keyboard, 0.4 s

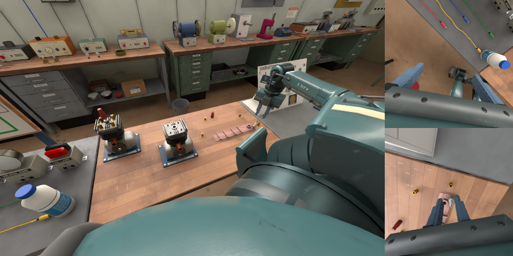R 342 412 510, -1 100 0, 76 1 -65, 25. L -532 238 -57, 1 100 0, 61 0 79, 110. Base. Head -40 45. Camera 497, 0 71 71, 100 0 0

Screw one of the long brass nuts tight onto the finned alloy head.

R> d11 f16 w4 q6
